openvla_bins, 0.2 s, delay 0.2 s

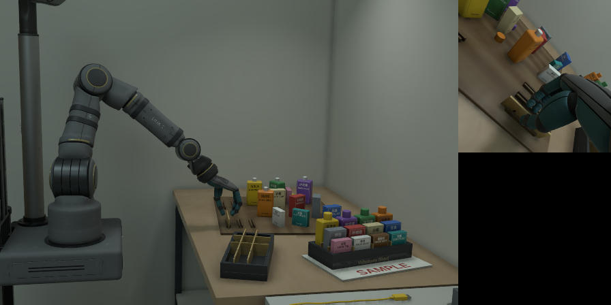R -5 170 1606, 3 99 17, 100 -4 6, 14, tips 13 26 105, 17 53 106, 4 53 105. Base. Camera 470, 2 -99 -16

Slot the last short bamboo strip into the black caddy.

128 128 128 128 128 128 36 128 131 128 128 126 128 128 126 128 128 128 128
